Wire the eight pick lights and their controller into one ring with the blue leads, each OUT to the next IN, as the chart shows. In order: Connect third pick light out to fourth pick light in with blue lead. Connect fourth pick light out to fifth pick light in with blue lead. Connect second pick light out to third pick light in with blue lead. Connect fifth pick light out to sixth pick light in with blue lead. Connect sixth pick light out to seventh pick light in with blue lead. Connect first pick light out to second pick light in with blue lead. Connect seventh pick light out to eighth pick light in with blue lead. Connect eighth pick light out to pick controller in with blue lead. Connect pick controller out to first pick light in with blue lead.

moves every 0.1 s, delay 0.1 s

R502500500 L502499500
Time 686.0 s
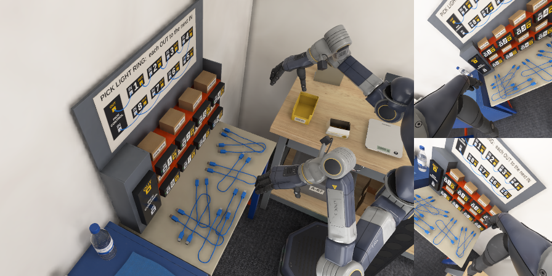C549 R579689482500600500406500533096t515488623i521606624m504606625r487607622l472604602e635685527 L558708382500600500594500466096t515512623i521394624m504394625r487393622l472396602e591714322

B503501498
B512505493
B524510487
B534514482
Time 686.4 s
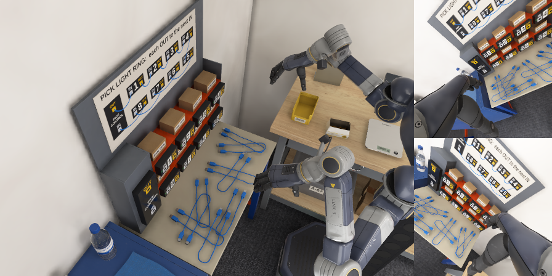C549 R578688483500600500406500534096t515488623i521606624m504606625r487607622l472604602e633685527 L556707383499600500594500465096t515512623i521394624m504394625r487393622l472396602e588714322

R493502500 B542517478
B547519475
B547520474
L503499500 B544518475
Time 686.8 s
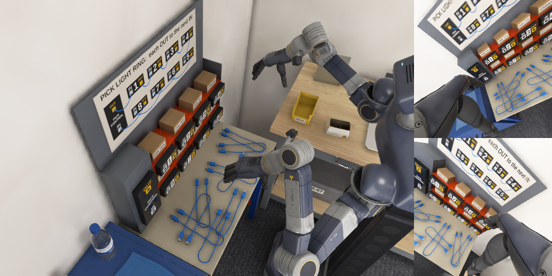C549 R560689490500600500409500541096t515488623i521606624m504606625r487607622l472604602e622685530 L531708392500600500591500459096t515512623i521394624m504394625r487393622l472396602e563714328

B539515478
B530512483
B519508490
B508504496
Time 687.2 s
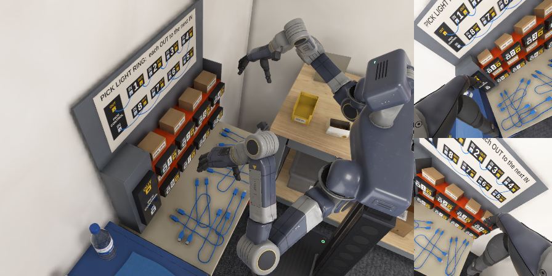C549 R548689496500600500411501546096t515488623i521606624m504606625r487607622l472604602e611685533 L513708400500600500588500453096t515512623i521394624m504394625r487393622l472396602e540714335

hold
hold
hold
hold
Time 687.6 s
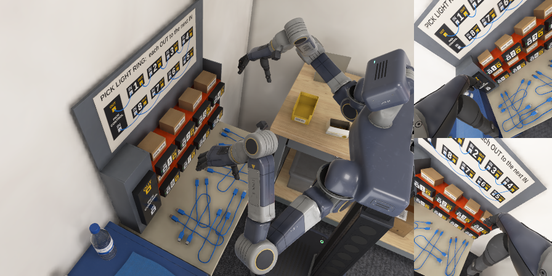C549 R549688496500600500412500547096t515488623i521606624m504606625r487607622l472604602e610685533 L514708400500600500588500453096t515512623i521394624m504394625r487393622l472396602e537714336

hold
hold
hold
hold
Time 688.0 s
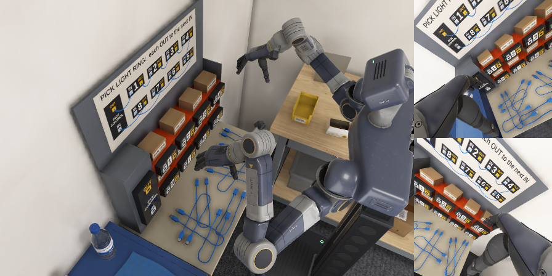C549 R548689497500600500412501547096t515488623i521606624m504606625r487607622l472604602e610685533 L512708401500600500588500453096t515512623i521394624m504394625r487393622l472396602e537714336

hold
hold
Li499500500m500507500r500502500
Li497500500m500533494r500520501l501508504
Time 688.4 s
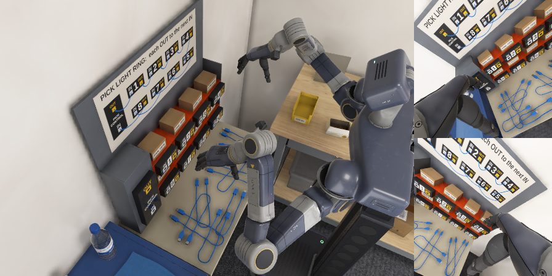C549 R548689496500600500412500547096t515488623i521606624m504606625r487607622l472604602e610685533 L513708400500600500588500453096t515512623i521394624m504394625r487393622l472396602e537714336

Li495500500m501555473r501551487l503537506
Li495500500m502551457r502562458l507561486
Lm502528461r502542447l506553460
Lr502516462l505527456
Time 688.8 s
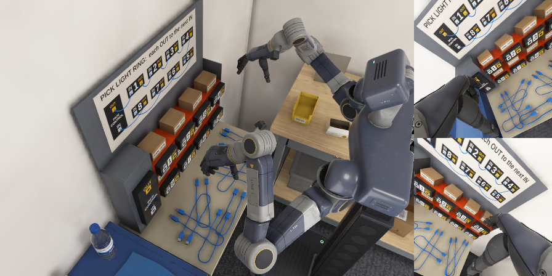C549 R548689496500600500412500547096t515488623i521606624m504606625r487607622l472604602e610685533 L513708400500600500588500453073t515512623i516395624m505453591r489455595l476448600e537714336

Lm500503492r501502486l501504474
Lm500500494r500500498l500500491
Lr500500498
Ll500500498
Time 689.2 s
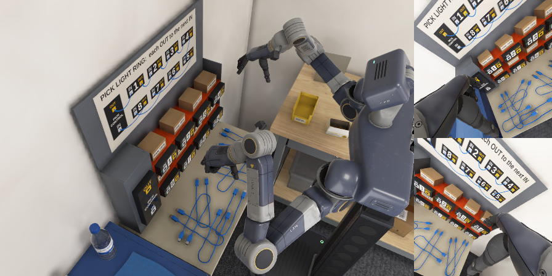C549 R548689496500600500412500547096t515488623i521606624m504606625r487607622l472604602e610685533 L513708400500600500588500453072t515512623i515395624m506457576r490461570l479461563e537714336

Lr500500498l500500498
Lr500500498
Ll500500498
Ri499500500m500493500r500499500 Lr500499499
Ri497500500m500467494r500480501l501492504
Ri495500500m501445473r501448487l503463506
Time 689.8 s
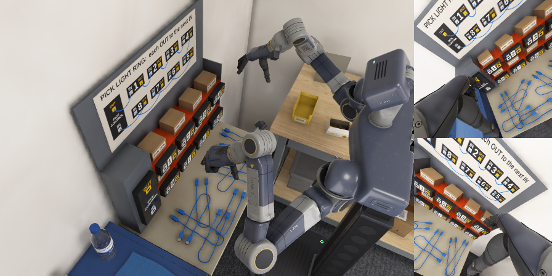C549 R548689496500600500412500547096t515488623i521606624m504602625r487606622l472604602e610685533 L513708400500600500588500453072t515512623i515395624m506456574r490460566l479461560e537714336

Ri495500500m502449457r502437457l507439486
Rm502472461r502458447l506447460
Rm501491478r502486461l505473456
Rm500497492r501499487l501496474
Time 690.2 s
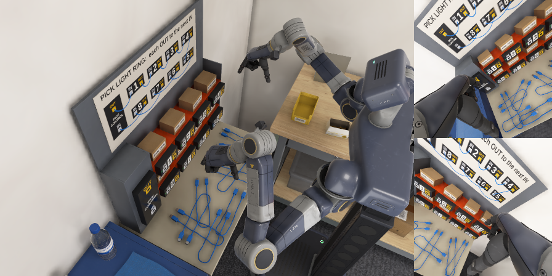C549 R548689496500600500412500547072t515488623i515605624m506544582r489540576l479539579e610685533 L513708400500600500588500453072t515512623i515395624m506456574r490460566l479461560e537714336

Rm500500494r500500498l500500491
Rr500500498
Rr500500498l500500498
Rr500500498l500500498
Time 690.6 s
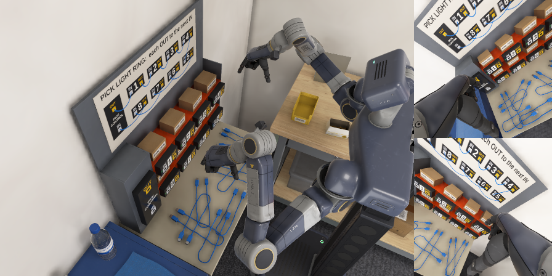C549 R548689496500600500412500547072t515488623i515605624m506544574r490540568l479538563e610685533 L513708400500600500588500453072t515512623i515395624m506456574r490460566l479461560e537714336

Rr500500498
Rl500500498
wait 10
R502501500t500501500i500498501 L501500500t500499500i500502501
R503506501502496501500t500509502i500485502e507502505 L502504502499504502500t500491502i500515502e504501494
R504513503504492501500t500512501i500483501e514506510 L502510504499508504500t500488501i500517501e510501487
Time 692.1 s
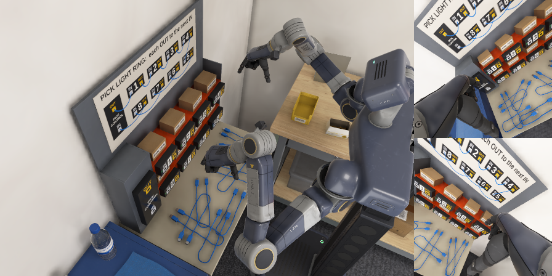C549 R548689496500600500412500547071t515488623i515605624m506544574r490540566l478539560e610685533 L513708400500600500588500453072t515512623i515395624m506456574r490460566l479461560e537714336

R507520506507489502500t500515501i500487500e522508514 L503515506498511507500t500485501i500513500e515502480
R509526507508486503500t500511500i500490500e527513516 L504519507498514509500t500489500i500510500e518505480
R509528507508484503500t500511500i500487500e528517516 L504521508497516509500t500489500i500513500e517509482
R508529507509483503500t500512500i500487500e525522514 L503521508497517509500t500488500i500513500e513518490
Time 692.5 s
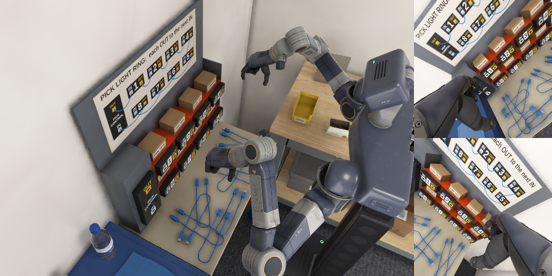C549 R550697499497600509405494531047t515504625i515587625m506544574r490540566l478539560e619689538 L513714403490599497579506439047t515496625i515413625m506456574r490460566l479461560e543715329

R508529507509483503500t500511500i500488500 L502521507498517509500t500489500i500512500e512525496
R508529507509484503500t500510500i500495500 L502522507498516509500t500490500i500505500
R508529507509484503500t500509500i500495500 L503522507498516509500t500491500i500505500
R509529507509484503500t500509500i500496500 L503522507498516509500t500491500i500504500e513533504
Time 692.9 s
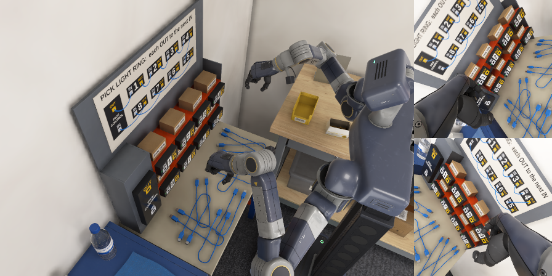C549 R553710502488597521401487505026t515517625i515572626m506544574r490540566l478539560e629700544 L513724406476597497560513421027t515483625i515428626m506456574r490460566l479461560e549725326

R509529507509484503500t501505499i501489498m500500499r500500499l500500499e524540502 L503521507497516509500t501494499i501511498m500500499r500500499l500500499e513533505
R509529507509484503500t500502500i500498500m500500501r500501500 L503522507497516509500t500498500i500502500m500501500e515529504
R508530507509484502500t500507498i500493498m501500500 L502522507497516509500t500493498i500507498
R508529507509484502500t501517496i502487496m500500497r500500498l501501498 L502522506498516510500t501484496i502513496m500500497r500500497l501499498
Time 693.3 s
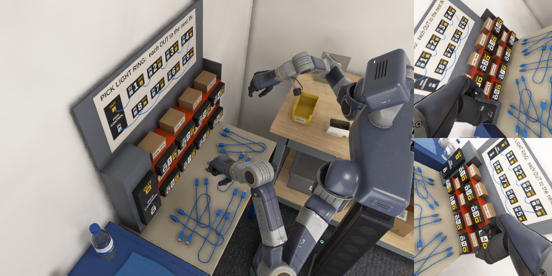C549 R555723506478593530404484479015t516524624i516565625m506544574r490540566l478539559e641716545 L513734410463593501537516408014t516475624i516435625m506456574r490460566l478461559e555738327

R509529507509483503500t499500500i499502500m500500501r500500501l501500500 L502521506498517510500t499500500i499497500m500499500r500500501l501500500
R509529507509483503500i499508502m500500501r500500501 L502521506497517509500i499492502r500500501
R509529508509484503500m500500502r500500501 L502522506497516509500t499509502m500500502
R508529508509484503500t500496501 L502523506497516509500t500504501l500500501
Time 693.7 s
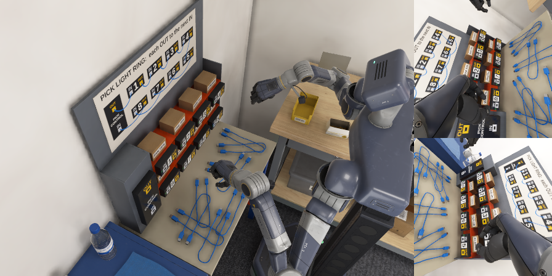C549 R558736509466587536413485454010t515529623i516564624m506544574r490540566l479539559e655731541 L513743413451587508511515402010t515471623i516435624m506456573r490460565l479461559e564749328

R508529507509484503500e533522481 L502522506497516509500e517513502
R508529507509483503500 L501522506497517509500e515510502
R509529508509483503500 L501522506497517509500e514510503
R509529508509484503500 L502522506498516509500e512509503
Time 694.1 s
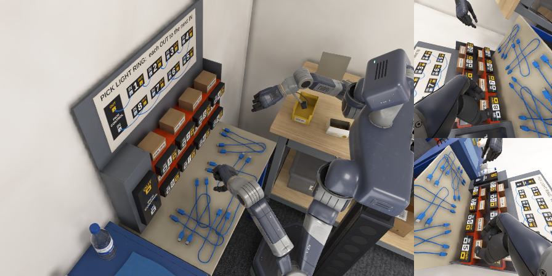C549 R561749513453580537427489432016t515525624i515568625m506544574r490540566l479539559e669742533 L513753416443580517485511402016t515475624i515432625m506456574r490460566l479461560e572755329

R508529508509484503500 L501521505498516509500e510508502
R507528508509484502500 L501521505497515509500e507506503
R506522506507487502500 L501517505498512507500
R505515504505491501500 L501512503499509505500
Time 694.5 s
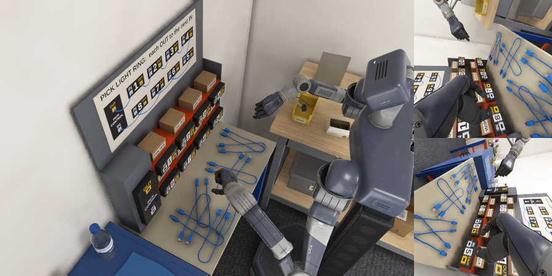C549 R564761517441573535446496416016t515525624i515568625m506544574r490540566l479539559e678747525 L513762419438573529461503408016t515475624i515432625m506456574r490460566l479461560e576759330

R503508502503495501500 L501505500499505503500
L501501499
hold
hold
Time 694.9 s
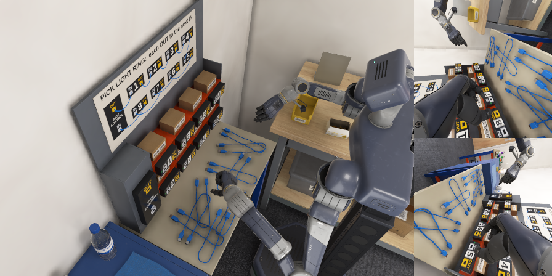C549 R564766518437570533453500412016t515525624i515568625m506544574r490540566l479539559e680749523 L513766420437570533453500412016t515475624i515432625m506456574r490460566l479461560e577760331

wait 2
R502499500 L501499499
hold
R502499499
R501499499
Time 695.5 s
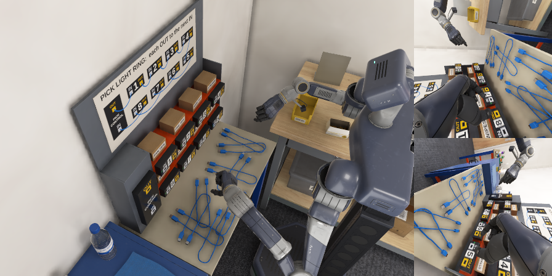C549 R565765518437570533453500412016t515525624i515568625m506544574r490540566l479539559e680748523 L513765420437570533453500412016t515475624i515432625m506456574r490460566l479461560e577760331

hold
hold
Le503511513
Le506522526
L501499500e507524532
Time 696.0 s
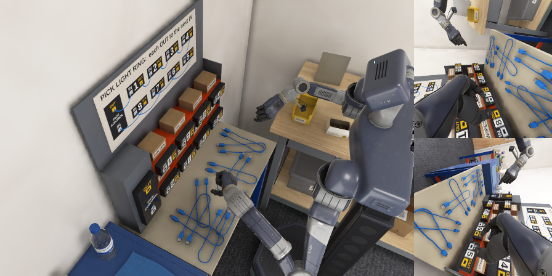C549 R565765518437570533453500412016t515525624i515568625m506544574r490540566l479539559e680748523 L513765420437570533453500412016t515475624i515432625m506456574r490460566l479461560e578761333

Le506521533
Le505518532
Le504515531
Le503512529
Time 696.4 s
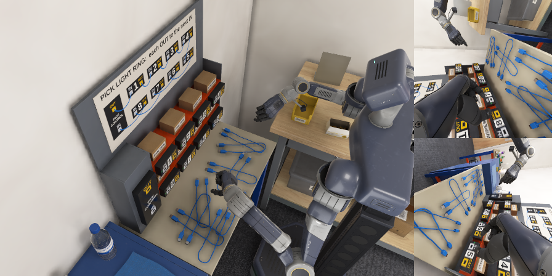C549 R565765518437570533453500412016t515525624i515568625m506544574r490540566l479539559e680748523 L513765421437570533453500412016t515475624i515432625m506456574r490460566l479461560e581771347

Le503510526
Le502508524
Le501506522
Le501505519
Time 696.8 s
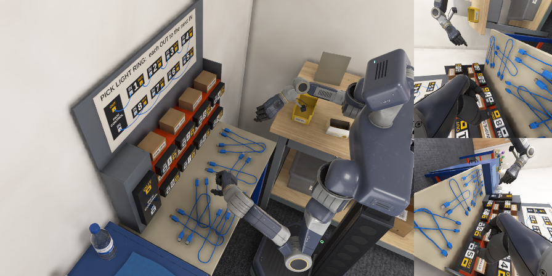C549 R565765518437570533453500412016t515525624i515568625m506544574r490540566l479539559e680748523 L513765420437570533453500412016t515475624i515432625m506456574r490460566l479461560e583776359

hold
hold
L501499498500500500500
hold
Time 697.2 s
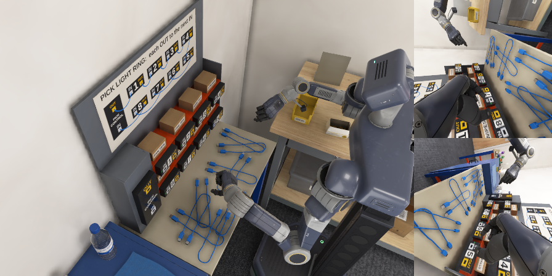C549 R565765518437570533453500412016t515525624i515568625m506544574r490540566l479539559e680748523 L513765421437570533453500412016t515475624i515432625m506456574r490460566l479461560e583777364

hold
hold
Re493516490
Re485531479
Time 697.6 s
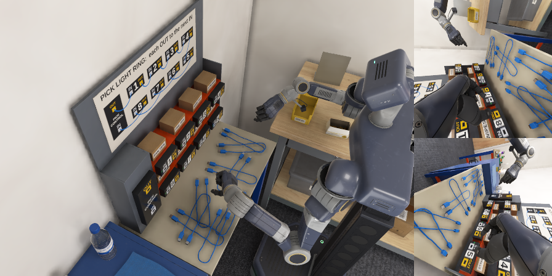C549 R565765518437570533453500412016t515525624i515568625m506544574r490540566l479539559e680748523 L513765420437571533453500412016t515475624i515432625m506456574r490460566l479461560e583777364

Re481534475
R500499499e479530475
Re477527475
Re476525475
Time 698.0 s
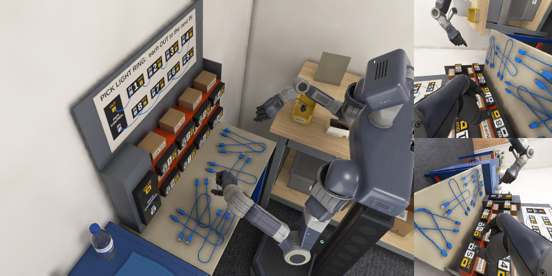C549 R565765518437570533453500412016t515525624i515568625m506544574r490540566l479539559e673762513 L513765420437571533453500412016t515475624i515432625m506456574r490460566l479461560e583777364

Re476521476
Re476517478
Re477514480
Re478512482
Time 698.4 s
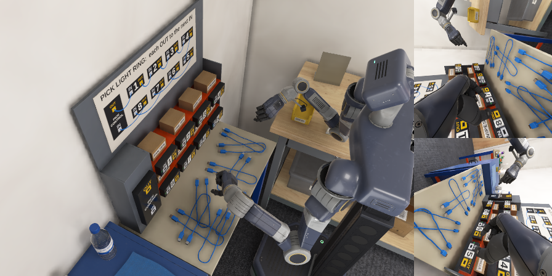C549 R565765518437570533453500412016t515525624i515568625m506544574r490540566l479539559e663772502 L513765420437571533453500412016t515475624i515432625m506456574r490460566l479461560e583777364

Re480509484
Re481507485
Re483506487
hold
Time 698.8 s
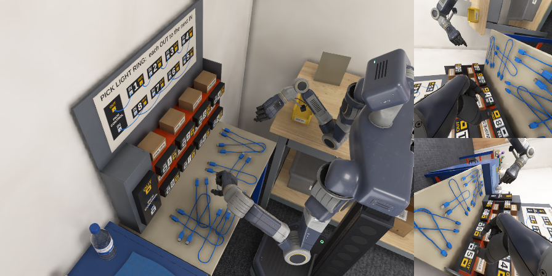C549 R565765518437571533453500412016t515525624i515568625m506544574r490540566l479539559e654776494 L513765420437571533453500412016t515475624i515432625m506456574r490460566l479461560e583777364

hold
hold
hold
R500501497499504500500
R499504494498509499500
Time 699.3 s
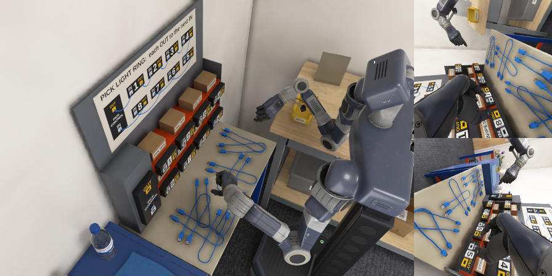C549 R565765518437571533453500412016t515525624i515568625m506544574r490540566l479539559e652777492 L513765420437571533453500412016t515475624i515432625m506456574r490460566l479461560e583777364

R498506491497513499500
R497507489496516499500
R496508488495517499500
R496508488495518499500
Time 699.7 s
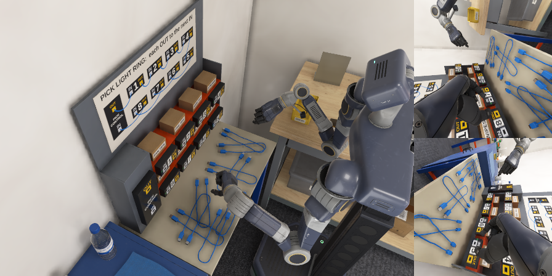C549 R564768515445573540438497422016t515525624i515568625m506544574r490540566l479539559e651779483 L513765420437571533453500412016t515475624i515432625m506456574r490460566l479461560e583777364

R497508489496518500500
R497508489496518500500
R496509488496518499500
R496509489496518499500
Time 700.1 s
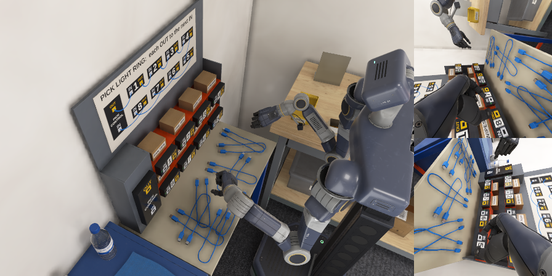C549 R562772510458577548419492442016t515525624i515568625m506544574r490540566l479539559e651780469 L513765420437571533453500412016t515475624i515432625m506456574r490460566l479461560e583777364

R496509489495518499500
R496508490495518499500
R497509490496518499500
R497509490496518499500
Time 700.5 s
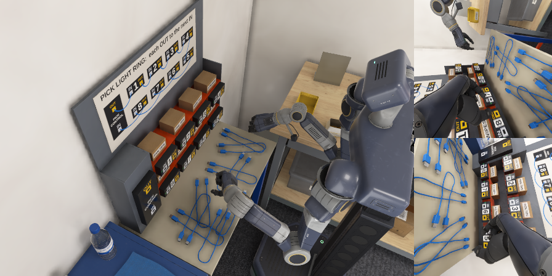C549 R561777506474581552406491467016t515525624i515568625m506544574r490540566l479539559e653779462 L513765420437571533453500412016t515475624i515432625m506456574r490460566l479461560e583777364

R496509490495518499500
R496508491495518499500
R497510491495518499500
R497510491495518499500
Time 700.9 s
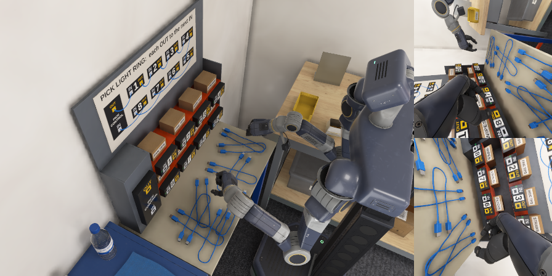C549 R559781501489585551401492494016t515525624i515568625m506544574r490540566l479539559e653780466 L513765420437571533453500412016t515475624i515432625m506456574r490460566l479461560e583777364

R497510492495518499500
R497509493495518499500
R497510493495518499500
R497510494495518499500
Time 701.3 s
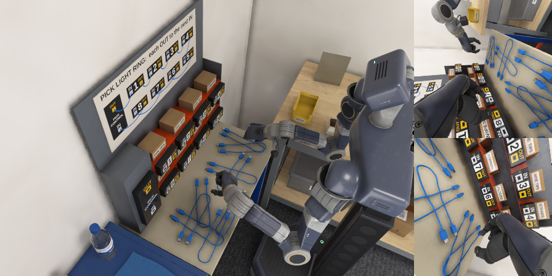C549 R558785498504589546402494521016t515525624i515568625m506544574r490540566l479539559e648779482 L513765420437571533453500412016t515475624i515432625m506456574r490460566l479461560e583777364

R498509494495518499500
R498509495495518500500
R498510495496517500500
R499512495496515499500
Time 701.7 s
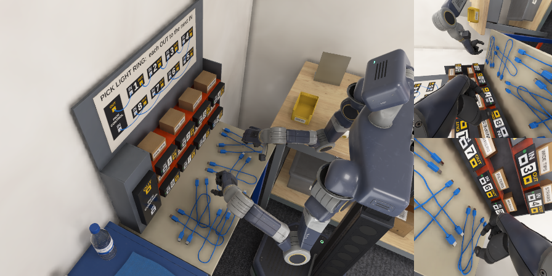C549 R557790495516592537412497547016t515525624i515568625m506544574r490540566l479539559e637777490 L513765420437571533453500412016t515475624i515432625m506456574r490460566l479461560e583777364

R498524493497509499500e494498501
R497536491
R499535492
R501526495
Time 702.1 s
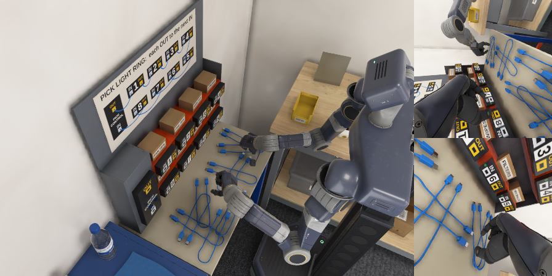C549 R556801492523593530420500559016t515525624i515568625m506544574r490540566l479539559e634776490 L513765420437571533453500412016t515475624i515432625m506456574r490460566l479461560e583777364

R501513498
R501504500
hold
hold
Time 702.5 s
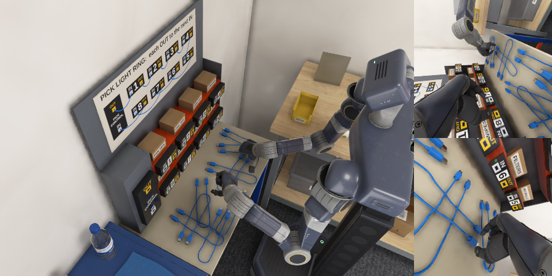C549 R556808490522593530419500559016t515525624i515568625m506544574r490540566l479539559e637777488 L513765420437571533453500412016t515475624i515432625m506456574r490460566l479461560e583777364

R501504500t500502500
R501510500t500506499i500496499m500500499r500500499
R502512500t500501500i499498500m499500500r499500500
R502511500t500504499i500497499m500500499r500500499
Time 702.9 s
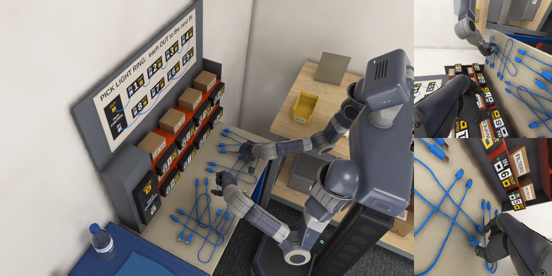C549 R555811490522593530419500559012t515528624i515567625m506544574r490540566l479539559e638777487 L513765420437571533453500412016t515475624i515432625m506456574r490460566l479461560e583777364

R501510501t500498500i500501500m500500501r500500501
R501509501
R501505500
R501501499500499501500
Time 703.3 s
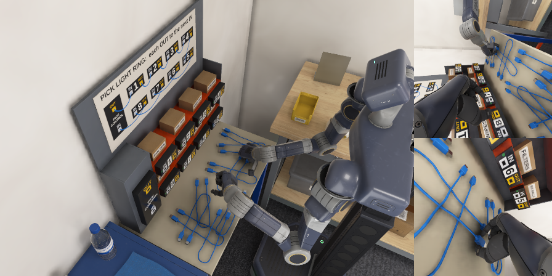C549 R556815491522593530419500559012t515528624i515566625m506544574r490540566l479539559e639778486 L513765420437571533453500412016t515475624i515432625m506456574r490460566l479461560e583777364

Rt501503500i500499500m500500499r500500499
R501501500500500500500t502508499i501494499m500500497r500500497l500501498
Rt502513497i502489497l501500497
Rt502515496i502486496m500500497r500500497
